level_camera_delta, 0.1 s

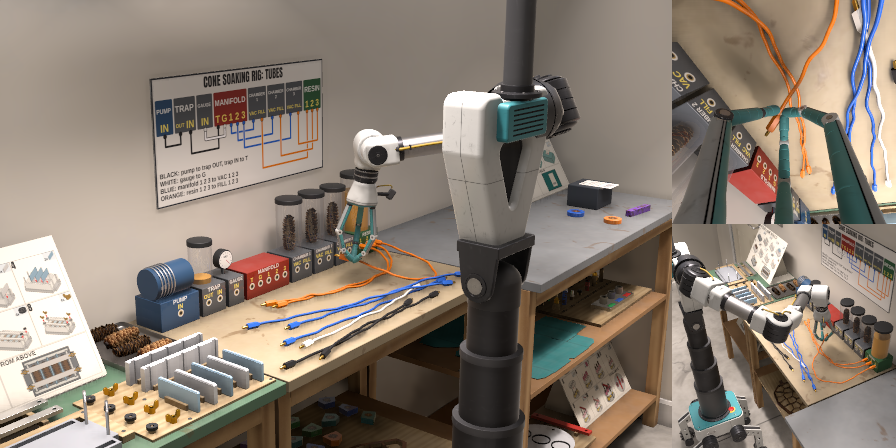R 43 712 2266, -14 99 1, -7 0 -100, 2, tips 0 -13 199, 3 1 200, -4 3 197. Base. Camera 1634, 0 26 96, 100 0 0

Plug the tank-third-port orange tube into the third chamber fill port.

R537504556501531502501t500498501i499500500m498501503 B500500500
